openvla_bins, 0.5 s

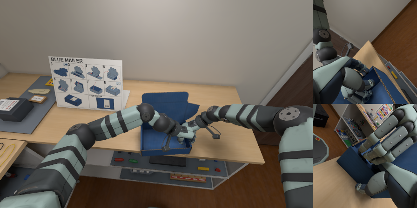R 153 169 743, -3 67 75, -100 1 -5, 21, tips 12 22 104, 18 56 105, 3 56 105, -10 57 102. L 137 175 658, 14 64 75, -99 17 4, 22, tips 13 -22 104, 18 -57 105, 3 -57 106, -11 -57 102. Base. Head 6 49. Camera 1511, 0 -66 -75

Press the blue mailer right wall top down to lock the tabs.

128 128 128 128 128 128 69 128 128 128 128 128 128 128 128 128 128 128 128 129 124 123 128 128 128 77 128 128 128 128 128 128 129 130 127 128 128 128 128 128 128 128 128
